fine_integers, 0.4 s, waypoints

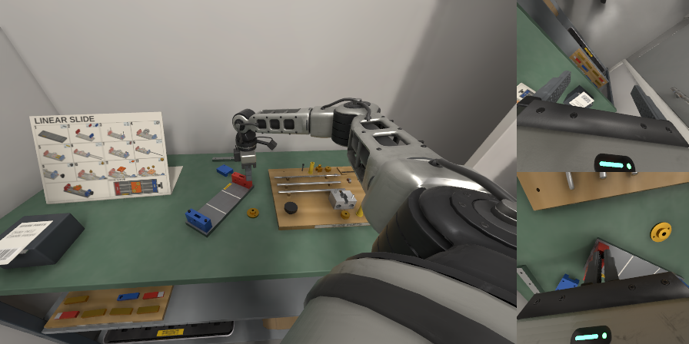R 500 -379 63, -1 -1 -100, -82 57 0, 7. L 420 261 301, 0 0 -100, 0 100 0, 110. Base. Head -43 36. Camera 104 -60 452, 59 -55 -59, -68 -73 0
49979,-37904,6341,14444,-27704,65,685,42014,26144,30141,-16,31410,6,11000,0,0,0,-7494,6277

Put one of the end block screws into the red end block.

49918,-37842,6362,10690,-29360,73,0,42077,26167,30069,-21,31412,1,11000,-12,-4,-3,-7490,6278
